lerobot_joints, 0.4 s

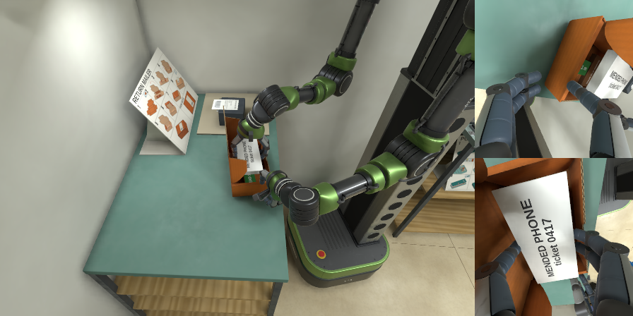R joints -32 9 98 -26 -79 -138, 514 -6 956, -3 0 -100, -98 21 3, 78, tips 0 -58 146, 12 36 146, -12 38 147. L joints 14 0 91 72 -90 93, 494 139 923, 12 -52 -84, 23 -81 53, 40, tips 0 29 145, 12 -28 147, -12 -28 147. Torso joints 739. Base. Camera 673 651 1646, -11 -68 -73, -98 18 -2
{"right_j1.pos": -31.8, "right_j2.pos": 9.1, "right_j3.pos": 98.1, "right_j4.pos": -26.2, "right_j5.pos": -78.8, "right_j6.pos": -137.6, "right_grip.pos": 62, "right_thumb_x.pos": 0.0, "right_thumb_y.pos": -58.1, "right_thumb_z.pos": 145.8, "right_index_x.pos": 11.5, "right_index_y.pos": 35.8, "right_index_z.pos": 146.1, "right_middle_x.pos": -11.5, "right_middle_y.pos": 38.2, "right_middle_z.pos": 146.5, "left_j1.pos": 13.8, "left_j2.pos": 0.1, "left_j3.pos": 91.0, "left_j4.pos": 72.3, "left_j5.pos": -89.7, "left_j6.pos": 92.7, "left_grip.pos": 32, "left_thumb_x.pos": 0.0, "left_thumb_y.pos": 29.3, "left_thumb_z.pos": 145.4, "left_index_x.pos": 11.5, "left_index_y.pos": -27.5, "left_index_z.pos": 146.7, "left_middle_x.pos": -11.5, "left_middle_y.pos": -27.9, "left_middle_z.pos": 146.5, "t1.pos": 739.0, "forward.pos": 0.0, "left.pos": 0.0, "turn_left.pos": 0.0}

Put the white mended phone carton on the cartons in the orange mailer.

{"right_j1.pos": -31.5, "right_j2.pos": 9.8, "right_j3.pos": 97.0, "right_j4.pos": -26.3, "right_j5.pos": -77.7, "right_j6.pos": -137.5, "right_grip.pos": 50, "right_thumb_x.pos": 0.0, "right_thumb_y.pos": -47.1, "right_thumb_z.pos": 147.0, "right_index_x.pos": 11.5, "right_index_y.pos": 29.7, "right_index_z.pos": 145.3, "right_middle_x.pos": -11.5, "right_middle_y.pos": 26.9, "right_middle_z.pos": 144.6, "left_j1.pos": 13.4, "left_j2.pos": 0.1, "left_j3.pos": 90.6, "left_j4.pos": 71.2, "left_j5.pos": -89.2, "left_j6.pos": 92.8, "left_grip.pos": 20, "left_thumb_x.pos": 0.0, "left_thumb_y.pos": 20.9, "left_thumb_z.pos": 144.7, "left_index_x.pos": 11.5, "left_index_y.pos": -27.0, "left_index_z.pos": 146.1, "left_middle_x.pos": -11.5, "left_middle_y.pos": -28.3, "left_middle_z.pos": 146.6, "t1.pos": 738.5, "forward.pos": 0.1, "left.pos": -0.1, "turn_left.pos": 0.0}
